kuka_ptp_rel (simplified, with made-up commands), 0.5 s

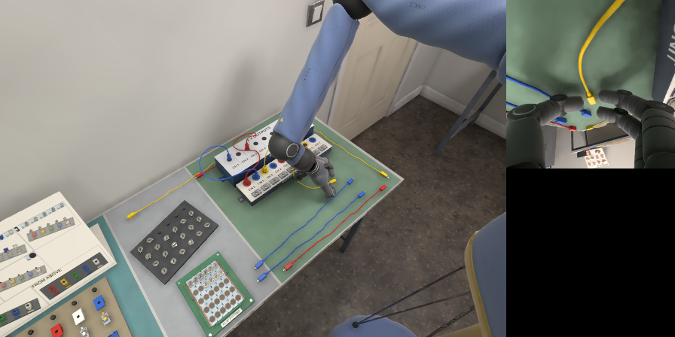R joints 83 56 -137 109 -75 -10 -139, 362 -554 19, -47 -33 -82, 30 -93 21, 21, tips 0 -22 159, 15 21 160, -15 21 160. Torso joints 895. Base. Camera 494 119 921, 15 -60 -79, -98 -20 -4

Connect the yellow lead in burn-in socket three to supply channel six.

PTP_REL {A1 -0.68, A2 0.43, A3 -0.23, A4 -0.08, A5 0.61, A6 -0.75, A7 -0.31}
